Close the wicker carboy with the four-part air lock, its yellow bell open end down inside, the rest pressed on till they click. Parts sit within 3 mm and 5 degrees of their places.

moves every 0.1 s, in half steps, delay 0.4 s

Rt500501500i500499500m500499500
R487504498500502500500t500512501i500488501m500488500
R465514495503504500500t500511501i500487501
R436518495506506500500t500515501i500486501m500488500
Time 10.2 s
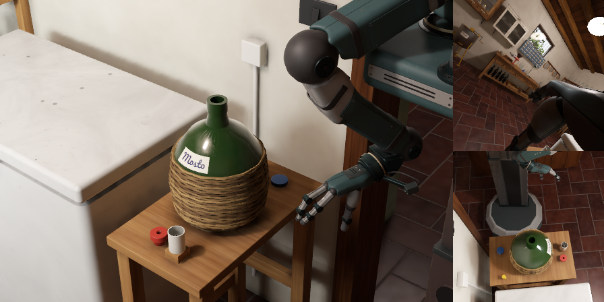C534 R548748556458588477419452465096t515488623i521606624m504606625e536651554

R412518499506508503500t500511500i500490500m500488500
R399510509506512506500t500509501i500495501m500497500
R396498520504514510500t501527498i500483499m500490499
R399488531505516511500t500508500i500496500m500497500
R403484541507516510500t501524496i499485498m500490499
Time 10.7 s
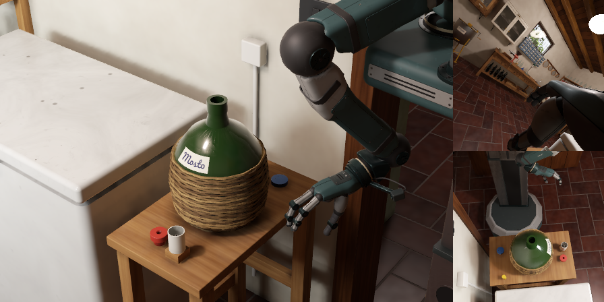C534 R538751555457588480418453467076t515502624i521591626m504594625e534648556

R405484551508516506500t499487500i500508500m500501500
R407488557508518500500i500507500
R410492562509516494500
R411496567510516490500
R411502569512514486500
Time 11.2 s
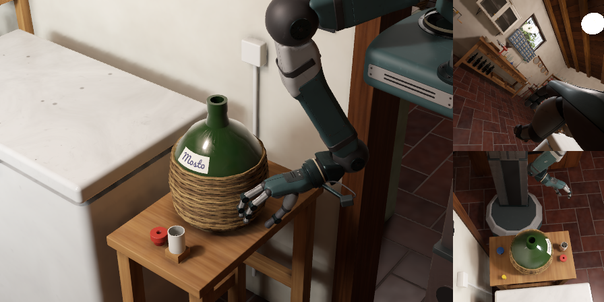C534 R511749562448585491418448475040t516524623i521576625m504583625e528638568

R414510570513512482500
R416516571512510478500
R417520572513508473500
R417526572513506470500
R421532571513504470500
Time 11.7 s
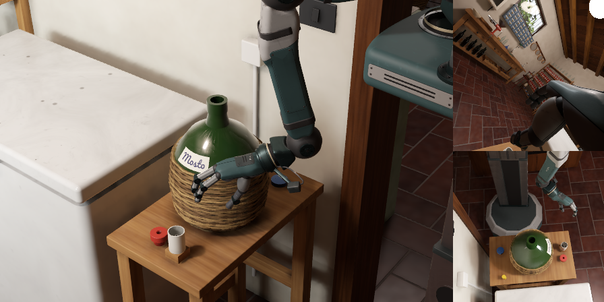C534 R488749579455589506412456483063t515508624i521585626m504586625e525627583

R424540571512500469500
R428548570512498469500
R434554564512496469500
R443562559510494473500
R460558545509494480500
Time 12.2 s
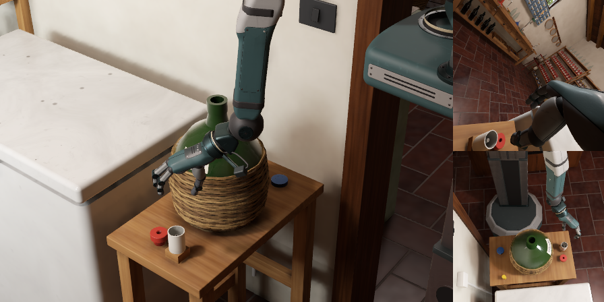C534 R467756598479596518403481484063t515508624i521585626m504586625e524624595

R478548527504496490500
R493530513
R499514504500500500500
hold
hold
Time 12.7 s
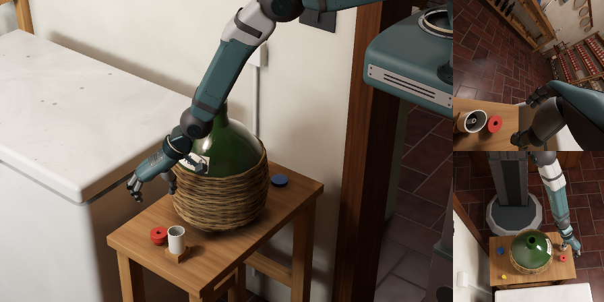C534 R453771613501597526402506479063t515508624i521585626m504586625e526642602

hold
R501504501
R501516501e500516500
R500534500e500534500
R500548500e501548499
R500550500e503552500
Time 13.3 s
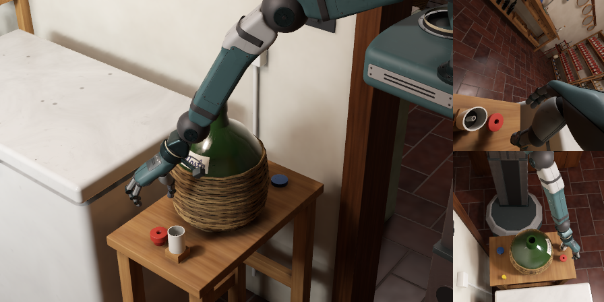C534 R452774614501596527402507479063t515508624i521585626m504586625e528648602

R500544500e501544499
R500542500e500542500
R500542500e500542500
R500540500e500540500
R500530500e497528500
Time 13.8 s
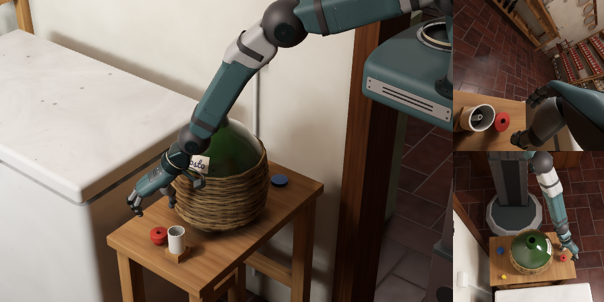C534 R452783614501596527402507479063t515508624i521585626m504586625e528657602

Re496510501
R500502500
hold
hold
hold
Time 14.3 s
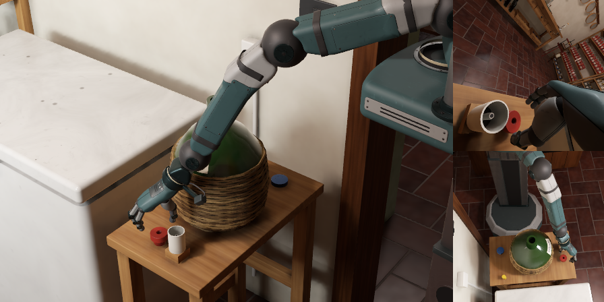C534 R452794614501596527402507479063t515508624i521585626m504586625e528668602

R504516501
R507530504t501506500i500496500m500495500
R507536507500500500500
R504532507i500496500
R501526504t500505500i500495500m500495500
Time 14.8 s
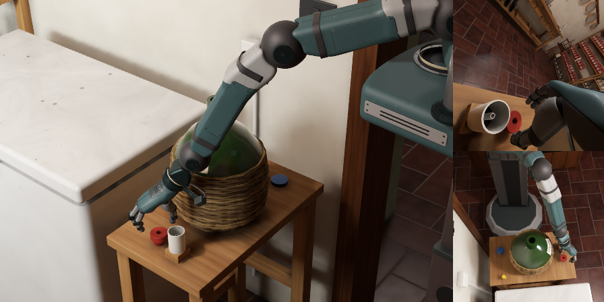C534 R452794614501596527402507479063t515508624i521585626m504586625e528668602

R500518503500502500500t500504500i500495500m500495500
R500510503t500504500i500495500
Rt500504500i500495500m500496500
Rt500504500i500495500m500496500
Rt500504500i500494500m500496500
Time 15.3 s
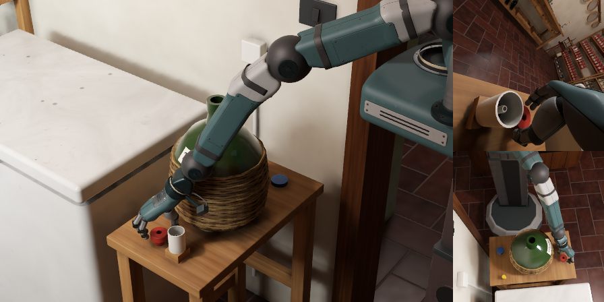C534 R453802615502596527402507480052t515513624i521581626m504581625e531677602

Rt500499500i500499500m500496500
Rt499500500i500498500m500500501
R500496500t500506499i500496499m500499500
R500480500t501513498i500492498m500498499
R500460500t501517497i500490498m500496498
R501434501501498501500
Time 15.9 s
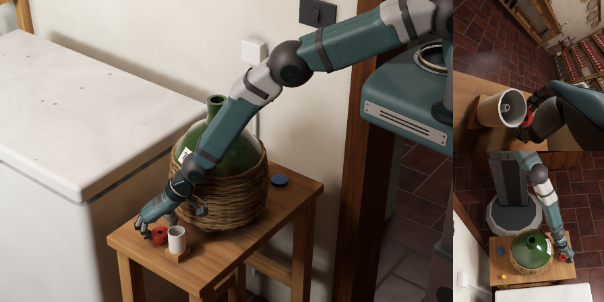C534 R453803616502596527402507480041t515517625i521574626m504574625e532679603

R504412504504496501500i500490498m500495499
R508396509507494502500
R513390513507492502500
R514390517508492503500i499490498
R518390521508492503500
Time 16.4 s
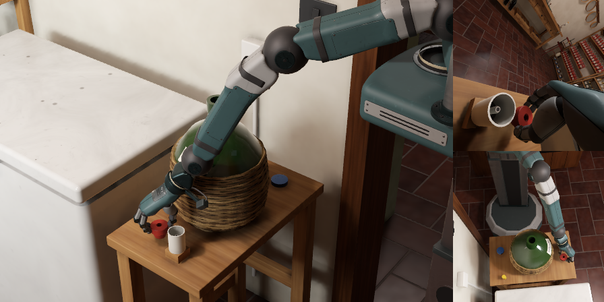C534 R453795616501596527402507480039t515519624i521573625m504573625e528668603

R522390526511492503500
R524392530511492503500
R525394531510494504500
R529396533510496504500
R533398537508500503500
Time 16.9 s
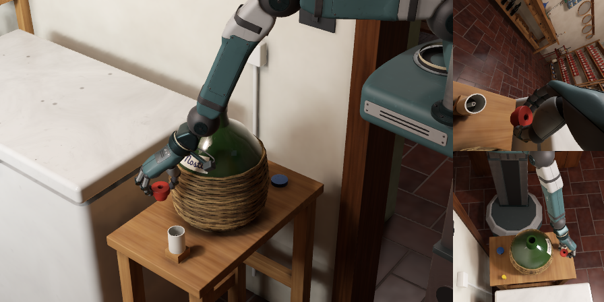C534 R456767619496594534404505474039t515519624i521573625m504573625e526637605

R538400542507502502500
R542402546504506501500
R546408550501510501500
R553416554496516499500
R559426557490522496500
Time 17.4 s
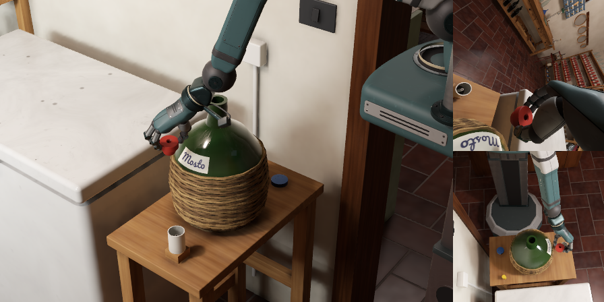C534 R463739627490590542405504470039t515519624i521573625m504573625e534611608

R560446556486528494500
R559468552483532494500
R552490545482532496500t502515497
R542504537482530496500
R532510527487524496500
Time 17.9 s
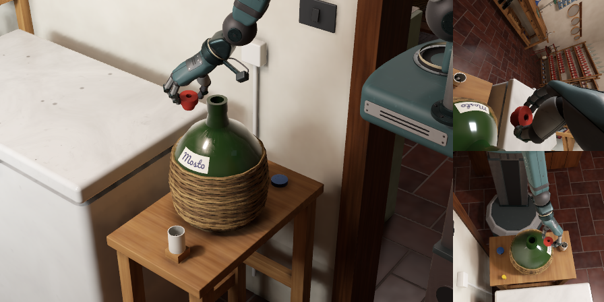C534 R476716639495591542402503481039t515519624i521573625m504573625e549590611

R521508519492516497500
R511504509496508499500
hold
hold
hold
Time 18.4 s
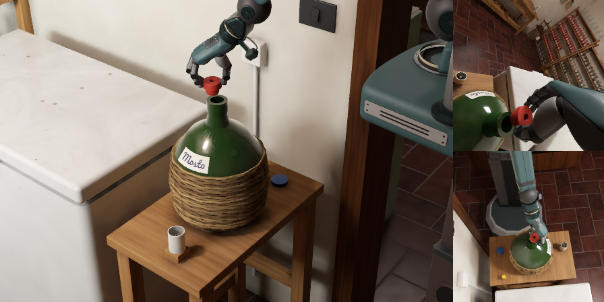C534 R489713648508596527400506507039t516519624i521573625m504573625e556585616

R503512500
R504524499501498499500
R503530500
R500530500
R500528500
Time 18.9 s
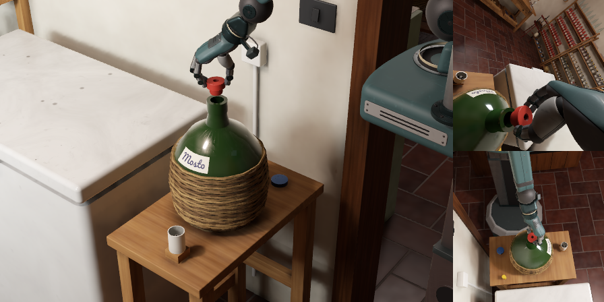C534 R491714649509596525401507510039t516519624i521573625m504573625e556585616

R501524499
R501516499
hold
hold
R500504500t501519496i499487497m500494498
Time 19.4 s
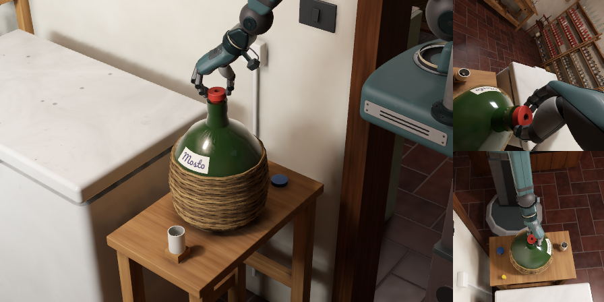C534 R491721649510596525401507509039t516519624i521573625m504573625e552589618

R500508500t503532490i499478494m501489497
R500514500t504543483i499471490m501486495
R501522501t504544483
R501530501i499471490m500486496
R501538501t505544482
R501538501t505544482i500471490
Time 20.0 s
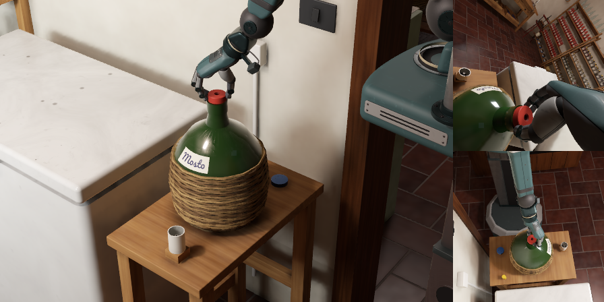C534 R491723649509596526401507509038t516519624i521572625m504572625e551591619

hold
hold
hold
R506518503
R506502503t504536489i501479494m501490497
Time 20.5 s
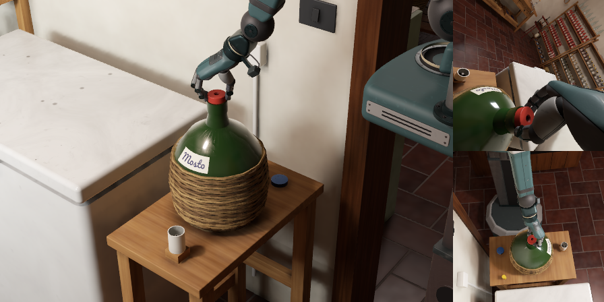C534 R490724649507596526401505509037t514519624i518570624m503571624e550592619

R503502503t501512498i500492498m500496499
R504502501t499498500i499500500m500500499
Rt499496500i499502500m500502500
Rt499495500i499504500m500504500
Rt500487499i500514500m500514500
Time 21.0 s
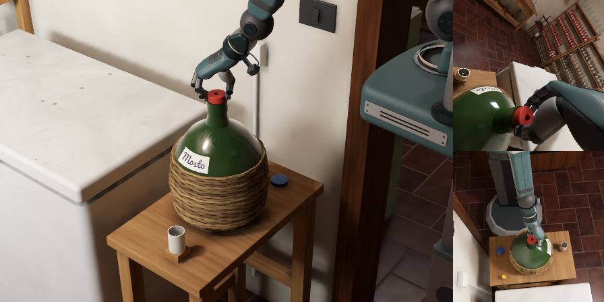C534 R491723649509596526401506509037t515519624i520571625m503571625e551591619

Rt500491499i501516500m501514500
Rt500495500i502513500m501508500
R500498500t500501501i502501501m501501501
R500478500t500503501i501496501m500498501
R500460497501498501500
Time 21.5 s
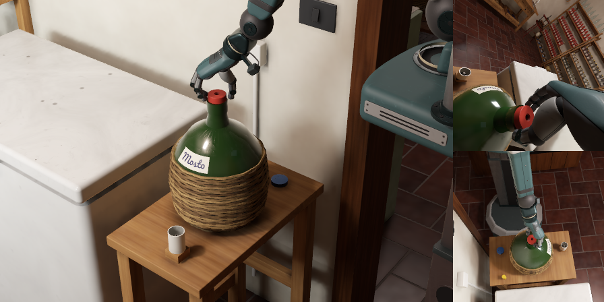C534 R491724649509596526401507509055t515510624i519580625m503580625e551591619

R499468479507488502500m500499500
R496494456511478503500
R492518440515472504500
R490534432517470506500
R488544428515468507500
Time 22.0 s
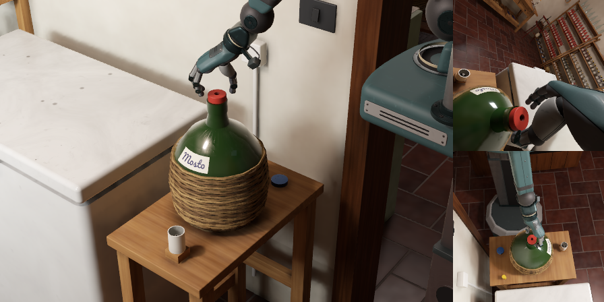C534 R491718648509596527401507508060t514509625i521584626m504584625e553588618

R488550425514470509500
R486560422514470509500
R481568421514470512500
R478572420513472510500
R478574423510474510500
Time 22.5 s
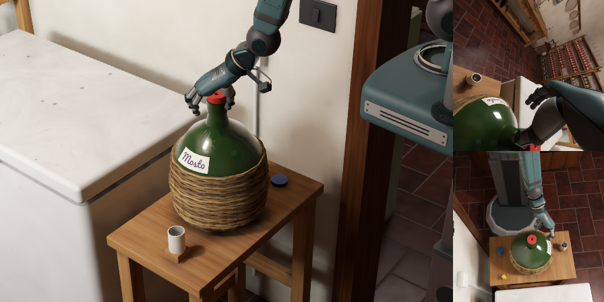C534 R488725633495591540402502482059t515510625i521584626m504584625e548591612

R478578429510476510500
R477582433507478510500
R474584439506482509500
R474588444506484509500
R471590453504486507500
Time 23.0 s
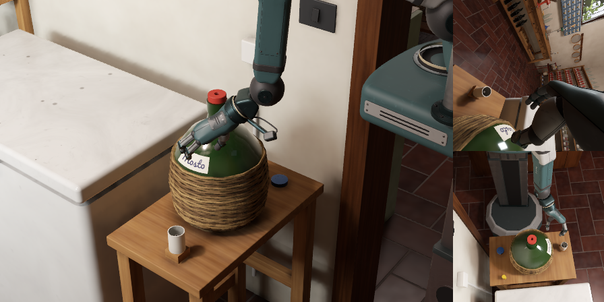C534 R483743614476585547409498458059t515510625i521584626m504584625e534608603

R471594461503490506500
R471592476501494504500
R475586488501496504500
R482566498
R487544504
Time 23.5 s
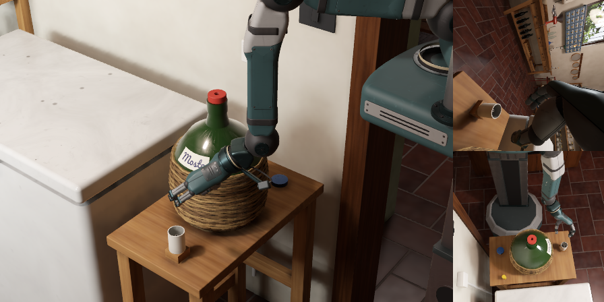C534 R475766600463580547417494444059t515510625i521584626m504584625e525633594

R493522504
hold
hold
hold
hold
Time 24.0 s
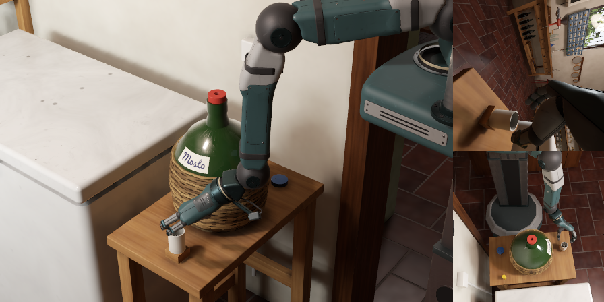C534 R469784599460579547418493442059t515510625i521584626m504584625e525654593

R494518506500502500500
R489538511t501504500i500496500m500495500
R487544515500504500500
R488538514m500495500
R491530511t500504500i500495500m500495500
R496522507500502500500t500504500i500495500m500495500
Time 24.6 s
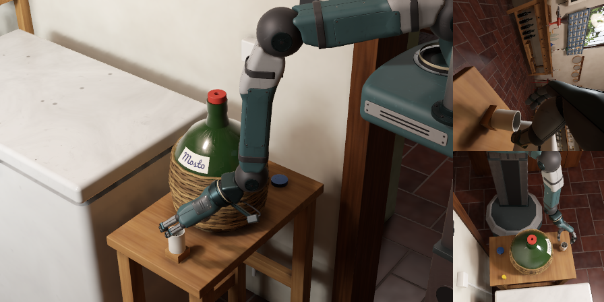C534 R468787599461579547418493443059t515510625i521584626m504584625e525656593

R497510503t500504500i500494500m500495500
Rt500504500i500494500m500495500
R500500500t500504500i500494500m500495500
Rt500504500i500493500m500495500
Rt500500499i500493500m500499500
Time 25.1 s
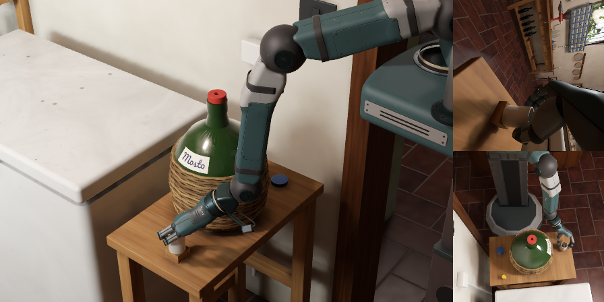C534 R466795602462579548417493445045t515516625i521577626m504575625e527667595

Rt500504499i500496499m500499499
R503498500t500510498i500494498m500498499
R503486500t501516497i500491497m500496498
R500470500t501516497m500496499
R499458501i499489498m500495499
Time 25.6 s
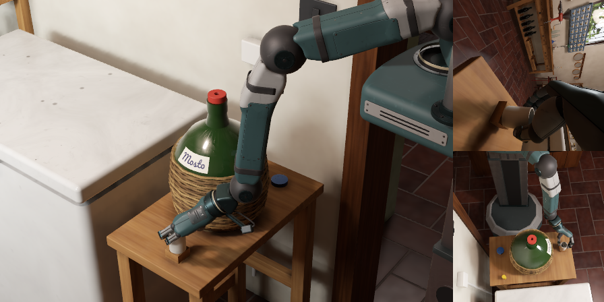C534 R466795602462579548417493445038t515517624i521570626m504571626e527667595

R500452503
R501436504
R503418506499502499500
R507402513499504499500
R508396520499504499500
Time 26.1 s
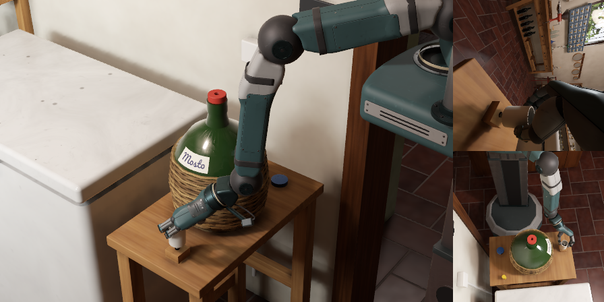C534 R466789602462579548417493445035t515520624i521570626m504570625e526661595

R511394526499506499500
R514394531499508499500
R516396537499510499500
R518396538499510499500
R519398543499510499500
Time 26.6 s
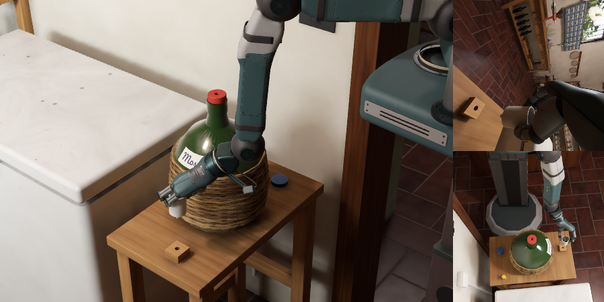C534 R468765605463580548415493447035t515519624i521570626m504570625e525639596

R522400546499512499500
R525404551499512499500
R528406554499512499500
R529410558500512500500
R530412563500514500500
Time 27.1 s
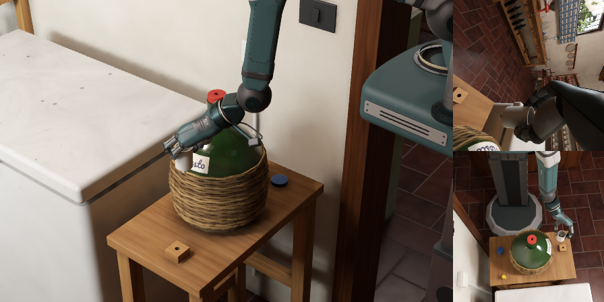C534 R472738614468581549411493454035t515519624i521570626m504570625e532611601

R533418568501514499500
R537426573503516500500
R541444580504516501500
R543464581504516501500
R536486568504514501500
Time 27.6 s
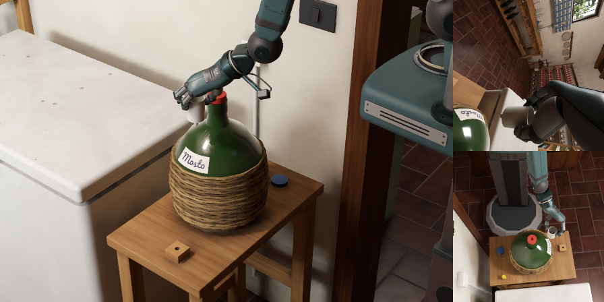C534 R480713628474581552407493465035t515519624i521570626m504570625e547590606

R525500548503510500500
R512504527
R505502511
hold
hold
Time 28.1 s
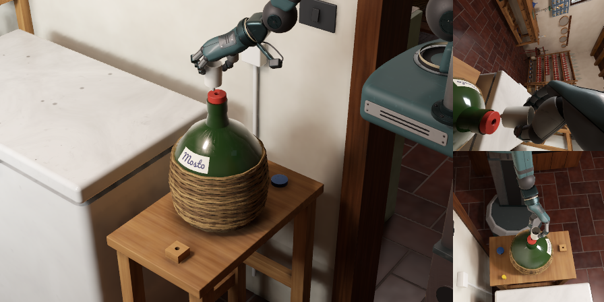C534 R490703646481580557403493478035t515519624i521570626m504570625e560580611

hold
hold
R499502501497502500500
R500506503493506498500
R500506503492506497500
R500508503492506497500
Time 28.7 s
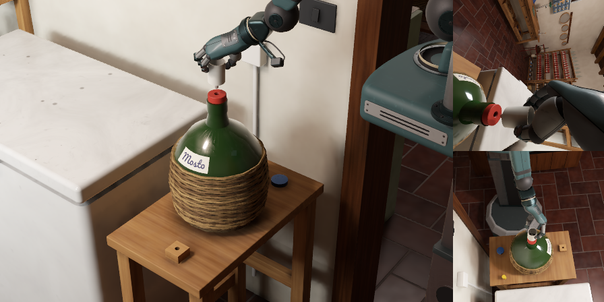C534 R491703649482579558402493479035t515519624i521570626m504570625e560580613

R500518503
R500528500497502500500
R500530500
R500526500
R500516500
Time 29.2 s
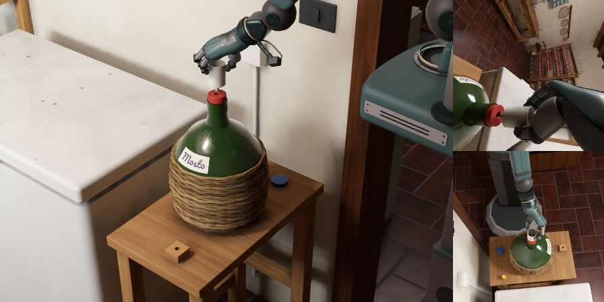C534 R491705649486583554402494483035t515519624i521570626m504570625e560581613

R500506500
hold
hold
R500504500t502523495i500483495m501494498
R500508500t503533490i499477492m501490497
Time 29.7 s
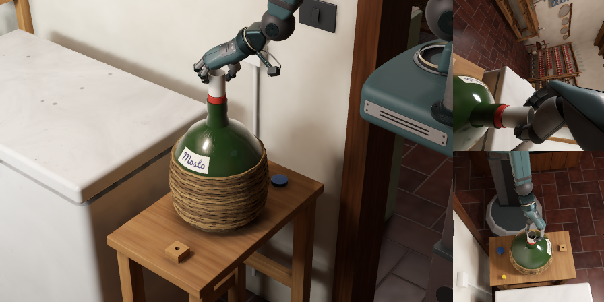C534 R491712649486583554401494484035t515519624i521570626m504570625e555585615

R501514499
R501520499t504534490i499476492m500489497
R500528500t506534489
R501534501
hold
hold
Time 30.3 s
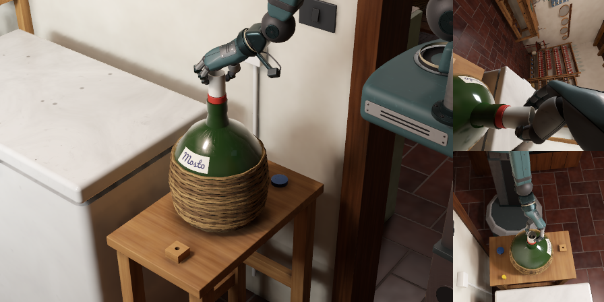C534 R491712649485583554402493484034t512520624i520569625m504569625e555586616

R501516499
hold
hold
R503508500
R501500501t506526493i499482495m501492497
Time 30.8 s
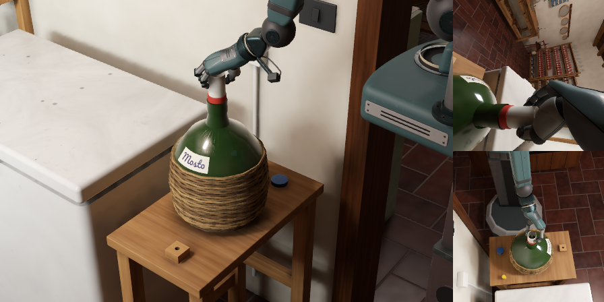C534 R491715649485583554402493484033t510521624i521569625m503569625e553588617

R501500501t502509499i500494499m500497499
Rt499499500i500501500m500501500
Rt499497500i500503500m500503500
Rt499495500i500504500m500505500
Rt502488500i500513500m500514500
R500500500t504491500i500513499m500512500
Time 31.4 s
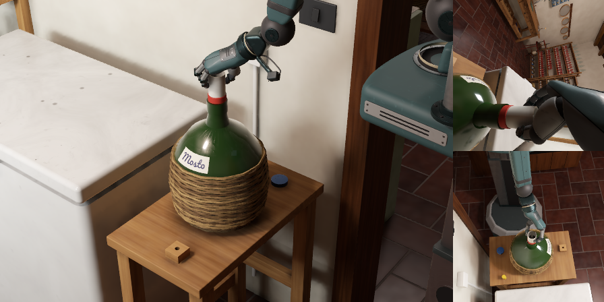C534 R491714649486583554402493484034t511520624i521570626m504569625e553587616

Rt504495500i500508499m501508500
Rt503500500
Ri500499500
R500498500m500499500
R500488500
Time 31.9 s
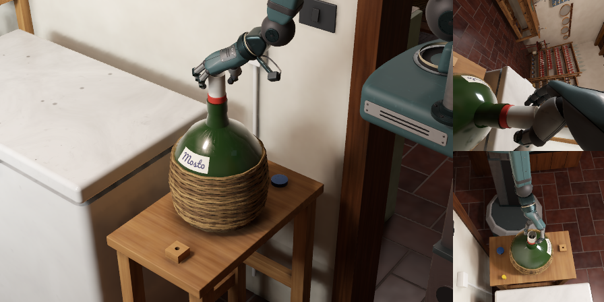C534 R491715649486583554401494484056t512510624i521582626m503581625e553588616

R500474500
R500458500
R501450501
R501452501
R500462500
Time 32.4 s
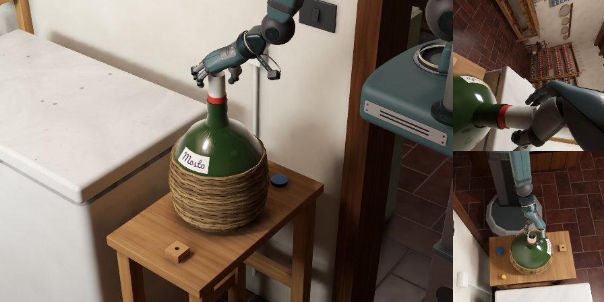C534 R491713649486583554401494484058t515510624i521583625m504583625e554587616

R500480500
hold
hold
hold
hold
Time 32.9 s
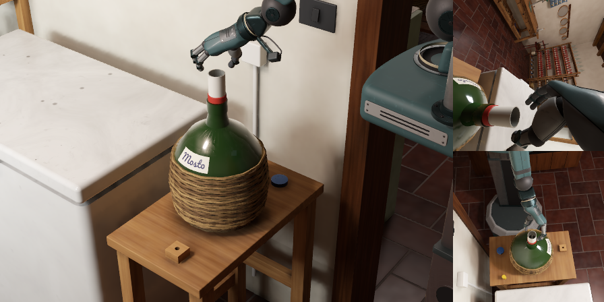C534 R491702649486583554402494484058t515510624i521583625m504583625e561579613

R500498500i500501501
Rt500495501i498506501m500488496
Rt500487501i496514501m501470480
Rt500481499i495519498m502464461
Rt501482498i496516497m502473458
hold
